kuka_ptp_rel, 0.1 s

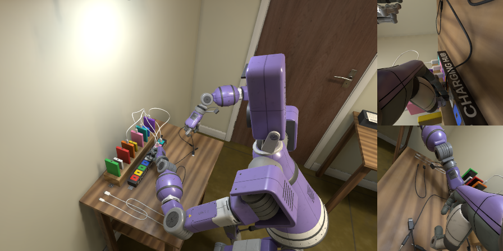R joints 100 75 -85 104 114 -52 -55, 458 -266 119, 2 3 -100, 34 94 4, 16, tips 17 25 106, 17 69 108, 6 43 74, -10 40 66. L joints 76 21 -72 85 10 -24 -22, 622 -68 56, 85 -4 -52, 0 100 -8, 1, tips 12 -38 124, 24 -53 125, 6 -55 127, -10 -44 55. Torso joints 400. Base. Camera 175 666 1049, 24 -71 -66, -92 -38 8

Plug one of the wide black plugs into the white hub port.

R: PTP_REL {A1 0.01, A2 0.05, A3 0.01, A4 0.08, A5 -0.02, A6 0.01, A7 0.04}
R: GRIP(16.4)
L: PTP_REL {A1 -0.02, A2 0.03, A3 0.03, A4 0.09, A5 -0.04, A6 -0.04, A7 0.01}
L: GRIP(0.0)
